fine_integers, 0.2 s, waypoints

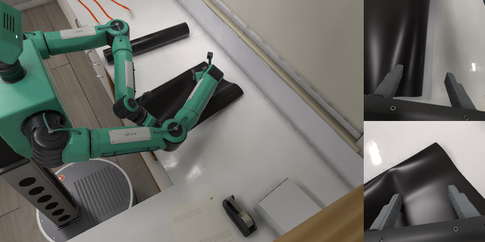R 798 7 16, 19 65 -73, 96 -28 0, 78. L 470 -216 71, 59 -31 -75, 9 -89 44, 70. Camera 200 -874 1134, 27 51 -82, 87 -49 -1
79781,666,1649,-20603,-15461,-8079,7779,46957,-21580,7147,25902,3135,8177,6964

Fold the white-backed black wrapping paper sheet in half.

79766,677,879,-20682,-15499,-7956,7789,44992,-19841,9753,25919,3147,8162,6964
